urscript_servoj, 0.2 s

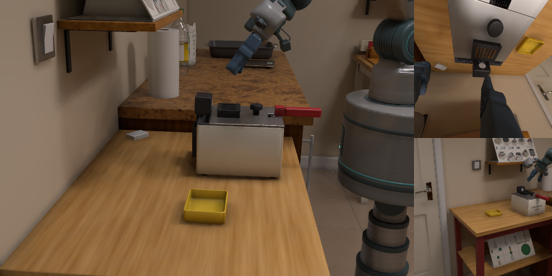R joints -44 7 133 64 -2 -36, 409 356 256, 48 43 -77, -34 90 28, 90. Torso joints 229. Camera -32 1523 473, 38 -87 -31, -91 -41 2
servoj([-0.7678, 0.1292, 2.3284, 1.1106, -0.0310, -0.6215])
rq_move(0)
set_torso([0.229])

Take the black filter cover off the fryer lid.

servoj([-0.9114, 0.2230, 2.2668, 1.5385, -0.2345, -1.0196])
